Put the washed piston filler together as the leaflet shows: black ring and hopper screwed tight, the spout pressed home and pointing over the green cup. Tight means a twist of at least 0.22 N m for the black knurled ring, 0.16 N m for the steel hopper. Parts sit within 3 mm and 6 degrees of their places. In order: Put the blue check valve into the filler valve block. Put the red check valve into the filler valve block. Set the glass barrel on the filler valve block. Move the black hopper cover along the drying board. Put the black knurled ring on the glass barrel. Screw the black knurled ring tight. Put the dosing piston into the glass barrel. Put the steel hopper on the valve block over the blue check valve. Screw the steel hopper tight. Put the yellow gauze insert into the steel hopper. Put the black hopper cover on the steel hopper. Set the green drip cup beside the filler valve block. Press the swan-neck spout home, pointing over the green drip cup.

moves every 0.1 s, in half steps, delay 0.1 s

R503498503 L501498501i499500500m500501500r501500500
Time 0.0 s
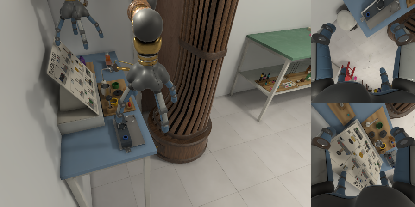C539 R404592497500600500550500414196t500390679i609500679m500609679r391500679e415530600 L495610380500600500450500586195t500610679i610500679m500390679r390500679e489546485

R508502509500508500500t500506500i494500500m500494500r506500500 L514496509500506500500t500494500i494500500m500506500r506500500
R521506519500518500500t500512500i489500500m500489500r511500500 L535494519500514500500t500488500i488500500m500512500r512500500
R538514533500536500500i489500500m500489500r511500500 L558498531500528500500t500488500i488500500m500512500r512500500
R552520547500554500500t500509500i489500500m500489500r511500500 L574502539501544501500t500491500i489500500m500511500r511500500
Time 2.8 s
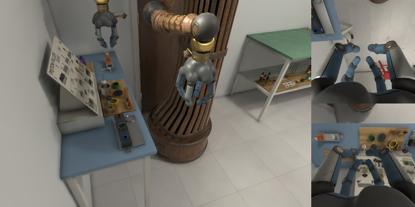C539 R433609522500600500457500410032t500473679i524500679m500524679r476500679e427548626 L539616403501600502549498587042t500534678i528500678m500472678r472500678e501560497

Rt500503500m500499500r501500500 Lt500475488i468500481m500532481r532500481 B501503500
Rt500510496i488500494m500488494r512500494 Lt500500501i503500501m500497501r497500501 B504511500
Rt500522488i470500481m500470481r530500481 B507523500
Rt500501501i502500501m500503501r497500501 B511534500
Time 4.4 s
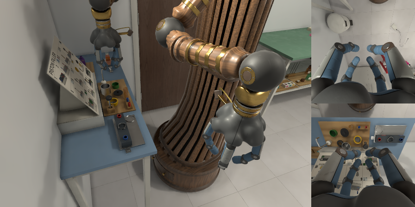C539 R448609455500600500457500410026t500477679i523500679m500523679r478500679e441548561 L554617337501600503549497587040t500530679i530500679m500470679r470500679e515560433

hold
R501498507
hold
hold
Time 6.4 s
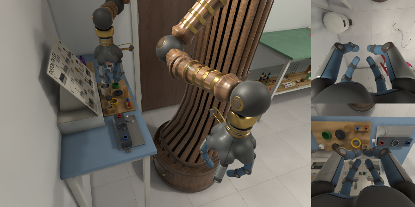C539 R448628456500600500457500410026t500477679i523500679m500523679r478500679e442565560 L554635337501600502549498587040t500530679i530500679m500470679r470500679e516577432

R501538501e500540497 L501538501e499538499
R503538503e500540497 L503536500e499538499
R501534501e497536497 L503532500e497538497
R501524501e493534496 L503524503e496536496
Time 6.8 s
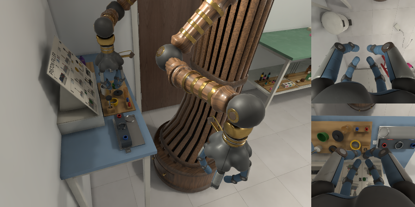C539 R448636456500600500457500410026t500477679i523500679m500523679r478500679e442574560 L554644337501600502549498587040t500530679i530500679m500470679r470500679e516586432

R501510501 L501512501
L501502501
hold
hold
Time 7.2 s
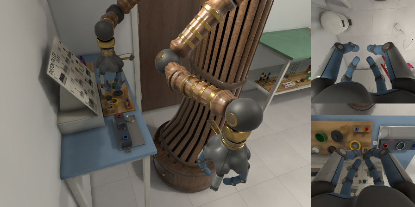C539 R448638456500600500457500410026t500477679i523500679m500523679r478500679e442578560 L554646337501600502549498587040t500530679i530500679m500470679r470500679e515590431

hold
R514504512
R529510524
R546514539
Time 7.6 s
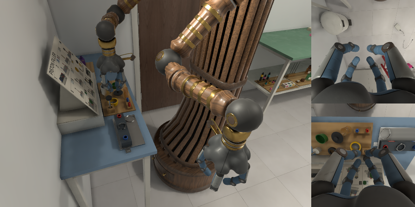C539 R450639457500600500457500410026t500477679i523500679m500523679r478500679e442579560 L554647337501600502549498587040t500530679i530500679m500470679r470500679e515590431

R556518546
R553522543
R541526533
R525524520e508504514
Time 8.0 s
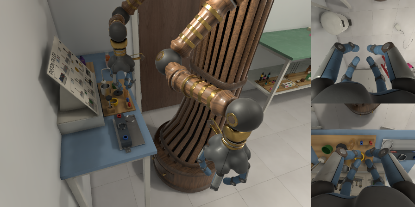C539 R461644466500600499457499410026t500477679i523500679m500523679r478500679e448583569 L554646337501600502549498587040t500530679i530500679m500470679r470500679e515590431

R511520509
R503512503
hold
hold
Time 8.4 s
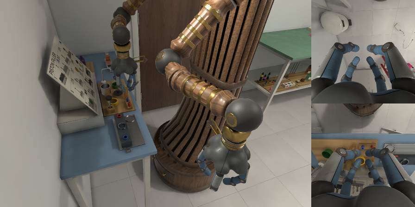C539 R463648468500600500457500410026t500477679i523500679m500523679r478500679e450584571 L554647337501600502549498587040t500530679i530500679m500470679r470500679e515590431

hold
R503516503
R501534504
R501550504
R504558504
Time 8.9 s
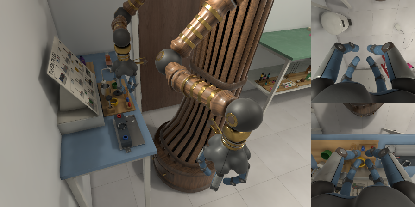C539 R463651468500600500457500410026t500477679i523500679m500523679r478500679e451585572 L554646337501600502549498587040t500530679i530500679m500470679r470500679e515590431

R503552503
R501540501
R501530501
R501522501
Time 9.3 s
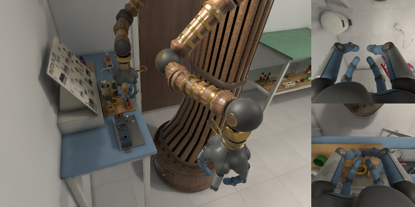C539 R463663469500600500457500410026t500477679i523500679m500523679r478500679e454587572 L554646337501600502549498587040t500530679i530500679m500470679r470500679e515590431

R501512501
hold
hold
hold
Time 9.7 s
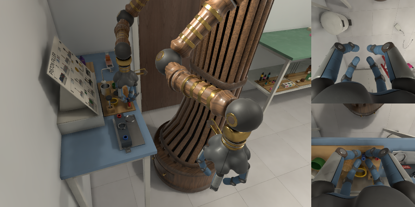C539 R463666469500600500457500410026t500477679i523500679m500523679r478500679e454588572 L554646337501600502549498587040t500530679i530500679m500470679r470500679e515590431

hold
hold
R501498499
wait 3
Rt500505500i495500500m500495500r505500500
hold
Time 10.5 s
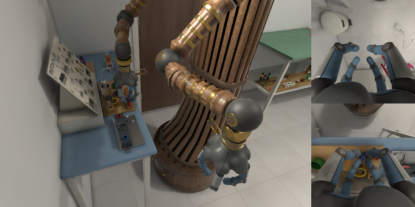C539 R463666468500600500457500410026t500477679i523500679m500523679r478500679e454588572 L554646337501600502549498587040t500530679i530500679m500470679r470500679e515590431

Rt500505500i495500500m500495500r505500500
Rt500506500i495500500m500494500r506500500
Rt500505500i495500500m500495500r506500500
Rt500506500i495500500m500494500r506500500
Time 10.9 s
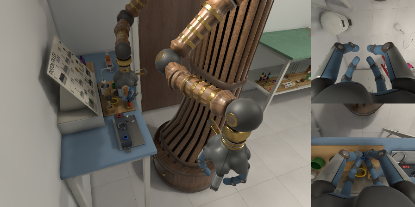C539 R463666468500600500457500410013t500484679i517500679m500517679r484500679e454588572 L554646337501600502549498587040t500530679i530500679m500470679r470500679e515590431

Rt500501499i494500499m500499499r502500499
Rt500506497i493500496m500492495r508500495
Rt500513492i482500489m500481488r519500488
Rt500519489i475500483m500473483r527500483
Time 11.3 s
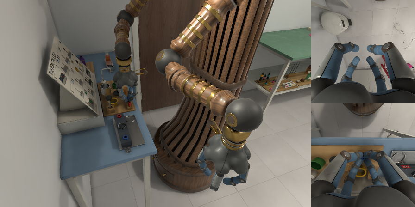C539 R463666468500600500457500410010t500486679i515500679m500516679r485500679e454588572 L554646337501600502549498587040t500530679i530500679m500470679r470500679e515590431

Rt500515491i480500487m500478487r522500486
Rr521500487
hold
hold
R501480501
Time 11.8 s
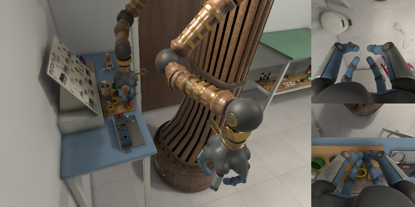C539 R463666468500600500457500410008t500487679i514500679m500515679r486500679e454588572 L554646337501600502549498587040t500530679i530500679m500470679r470500679e515590431

R503458500
R503442489
R503438475t500515491i479500487m500477486r523500486e479490467
R506446449t500517490i477500485m500475484r525500484e478494440
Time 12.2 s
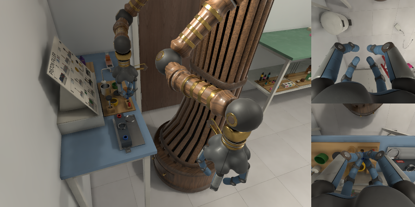C539 R463656467500600499457500410008t500487679i514500679m500515679r486500679e453587571 L554646337501600502549498587040t500530679i530500679m500470679r470500679e515590431

R508460428t500519488i474500482m500472482r528500481e484500418
R511476405t500517489i476500484m500474483r526500483e489502397
R513488390t500519487i473500481m500471480r529500480
R513492387e509504383
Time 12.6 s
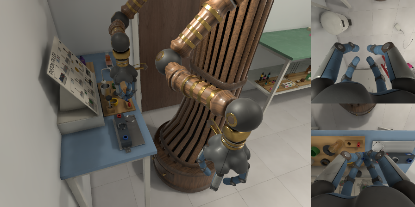C539 R464649449501600500457501410008t500488679i514500678m500515679r486500679e449586555 L554647337501600502549498587040t500530679i530500679m500470679r470500679e515590431

R513492387e510496387
R513490387m500471481e503480385
R510488384e500468385
R512488386e506464388
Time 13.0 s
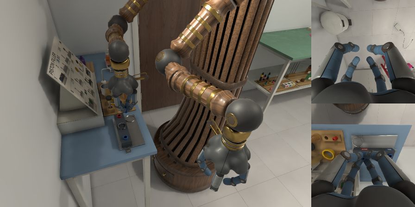C539 R467647423501600501457502410008t500488678i513500678m500515679r486500679e450585528 L554647337501600502549498587040t500530679i530500679m500470679r470500679e515590431

R511488391e511462394
R508492405496502501500e514466411
R505496425
R504504449
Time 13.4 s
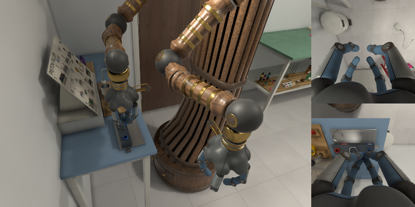C539 R469646402501600502456502410008t500488678i513500678m500515679r486500679e452576505 L554647337501600502549498587040t500530679i530500679m500470679r470500679e515591431

R500510472
R497510489
Rt500516490i477500485m500475484r525500484
Rt500513492i481500488m500479487r521500487
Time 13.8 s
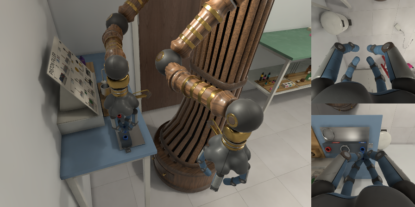C539 R469647394501600501456501410008t500488678i513500678m500515679r486500679e455574497 L554647337501600502549498587040t500530679i530500679m500470679r470500679e515591432

hold
hold
hold
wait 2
R500498506
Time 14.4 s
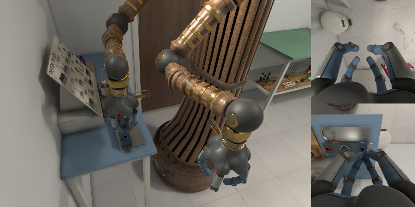C539 R469648394500600500456500410008t500487678i514500678m500515679r486500679e454574498 L554647337501600502549498587040t500530679i530500679m500470679r470500679e515591431

hold
hold
R501502501
R500516503
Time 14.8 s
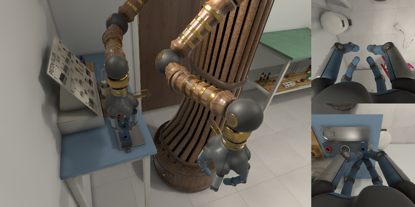C539 R469648394500600500456500410008t500487678i514500678m500515679r486500679e454574498 L554647337501600502549498587040t500530679i530500679m500470679r470500679e515591431

R497530506
R498536507
R501532504
R501530501
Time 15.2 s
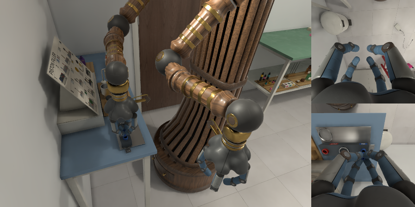C539 R469654395500600500456500410008t500487678i514500678m500515679r486500679e456576498 L554647337501600502549498587040t500530679i530500679m500470679r470500679e515591431

R500530503
R501528504t500515492i479500487m499478487r522501486e506500494
R500530503t500516490i476500484m499475484r525501483
R500522503t500518488i474500482m499473482r528501481
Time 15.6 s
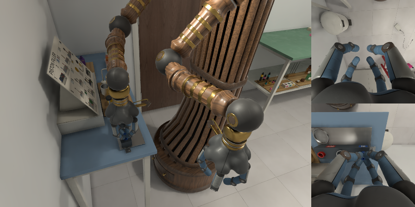C539 R469660395500600500456500410008t500487679i514500678m500515679r486500679e458577498 L554646337501600502549498587040t500530679i530500679m500470679r470500679e515590431

Rt500519487i473501481m499472481r529501480
R500508503t500519488
hold
Rt500514492i479501487m500478487r522501486
R500502503t500505497i493500496m500492496r508500496
R500500503t500499500i501500500m500501500r499500500
R500498503t500499500i501500500m500501500r499500500
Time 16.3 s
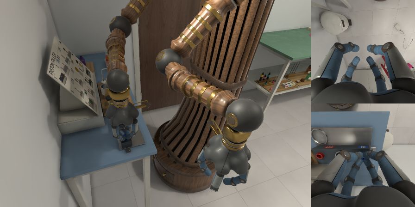C539 R469661395500600500456500410008t500487678i514500678m500515678r487500679e458578498 L554647337501600502549498587040t500530679i530500679m500470679r470500679e515590431

Rt500499500i501500500m500502500r498500500
R500494503t500498499i502500499m500502499r498500499
R501490501t500497499i503500499m500503499r497500499
R501482501t500497499
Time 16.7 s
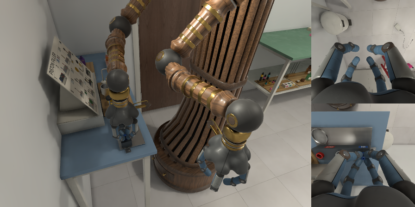C539 R469661395500600500456500410013t500484679i517500679m500517679r484500679e458578498 L554647337501600502549498587040t500530679i530500679m500470679r470500679e515590431

R503476503t500498500r497500500
Ri501500501m500501501r498500501
R500494503t500499501
hold
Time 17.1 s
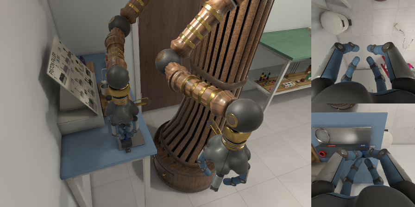C539 R469657395500600500456500410018t500482678i519500678m500519678r481500678e457577498 L554647337501600502549498587040t500530679i530500679m500470679r470500679e515590431

hold
R500496503t500502500i498500500m500497500r503500500
R500494503t500505500i495500500m500495500r505500500
R500498503m500495500r505500500
R501502501t500505500i495500500m500494500r506500500
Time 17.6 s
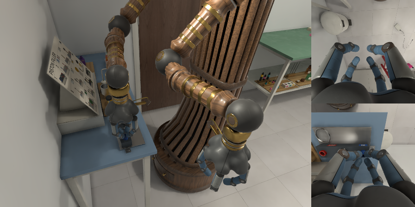C539 R469657395500600500456500410014t500484679i517500679m500517679r483500679e457577498 L554647337501600502549498587040t500530679i530500679m500470679r470500679e515590431

R501508501t500505500i495500500m500494500r506500500
R501514504t500505500i495500500m500494500r506500500
R501516504t500505500i494500500m500494499r507500499
R501518504t500506497i491500495m500490495r510500495 L500498503
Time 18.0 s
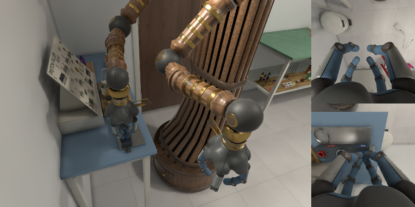C539 R469659394500600500456500410005t500488680i513500680m500512680r488500680e457577498 L554647337501600502549498587040t500530679i530500679m500470679r470500679e515590431

R501522504m500490494r510500494
R501522504t500505496m500491494
hold
hold
hold
